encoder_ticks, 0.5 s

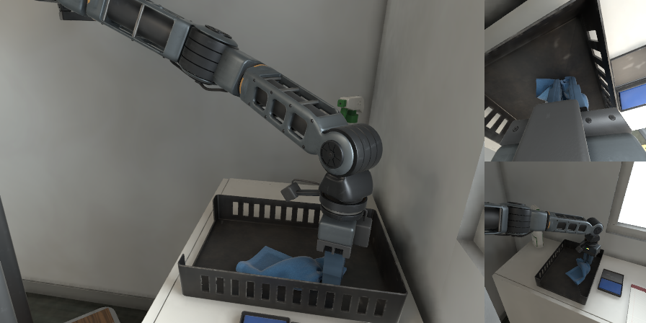R joints 47 67 87 41 108 74 149, 564 -641 28, 0 -1 -100, -86 -52 0, 18. Torso joints 441. Camera 167 -933 410, 54 76 -36, 82 -57 2
2586,2805,3043,2515,3273,2887,3739,18,441

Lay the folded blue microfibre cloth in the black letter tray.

2569,2815,3046,2552,3274,2901,3720,28,441
